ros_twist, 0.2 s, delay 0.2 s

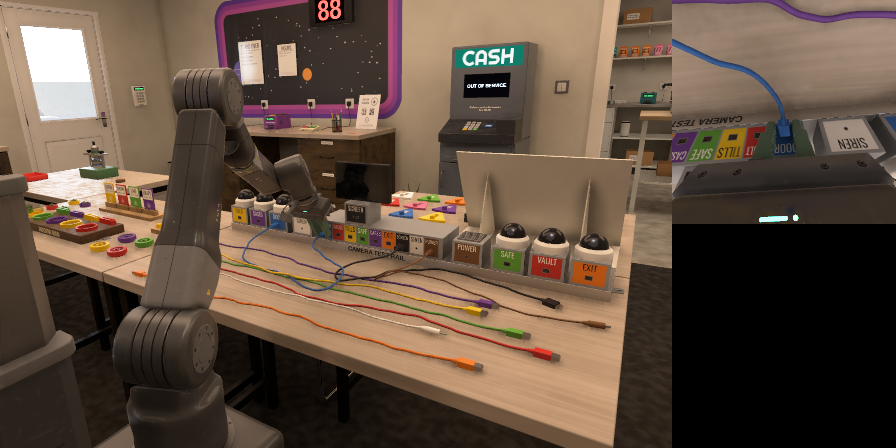R 698 155 55, 50 -1 -87, 1 100 0, 23. Base. Camera -304 -561 453, 80 53 -29, 55 -84 -3

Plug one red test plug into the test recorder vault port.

twist: {linear: {x: -0.084, y: 0.022, z: 0.090}, angular: {x: 0.00, y: 0.00, z: 0.09}}
gripper: {position: 0.023}
cmd_vel: {linear: {x: 0.000, y: 0.000}, angular: {z: 0.00}}
